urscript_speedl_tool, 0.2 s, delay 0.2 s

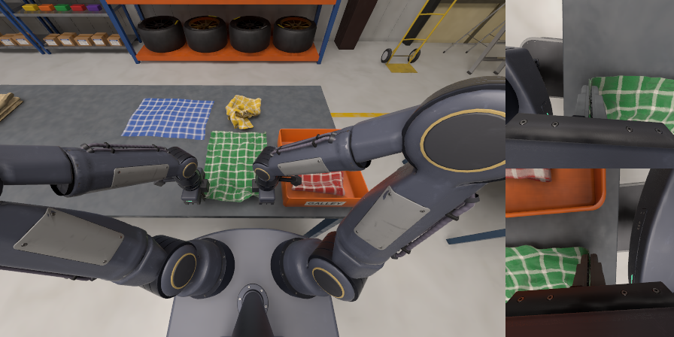R 43 581 238, 0 100 0, 1 0 -100, 2. L -187 581 238, 0 100 -1, 0 1 100, 2. Base. Head 0 58. Camera 1452, 0 85 53, 100 0 0

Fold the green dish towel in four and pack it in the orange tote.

speedl(in_tool([0.009, 0.001, -0.009, 0.00, 0.00, 0.00]), a=5) # right
rq_move(255) # right
speedl(in_tool([0.006, 0.000, -0.009, 0.00, 0.00, 0.00]), a=5) # left
rq_move(255) # left
set_base([0.000, 0.000, 0.00])
set_head([0.00, 0.00])
